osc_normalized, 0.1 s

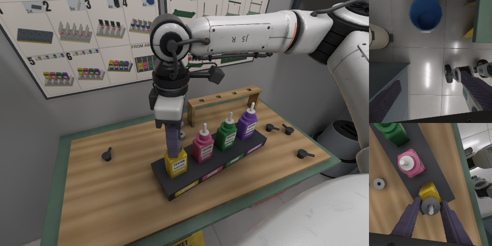R 402 -178 167, -1 1 -100, -80 59 1, 43. L 250 360 98, 0 0 -100, 0 -100 0, 128. Base. Head -32 42. Camera 141 -44 507, 63 -40 -67, -53 -85 0

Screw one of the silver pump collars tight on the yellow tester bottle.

[0.003, 0.002, 0.001, 0.002, 0.001, -0.004, 0.67, 0.000, 0.000, 0.000, 0.000, 0.000, 0.000, -1.00, 0.000, 0.000, 0.000, 0.000, 0.000]
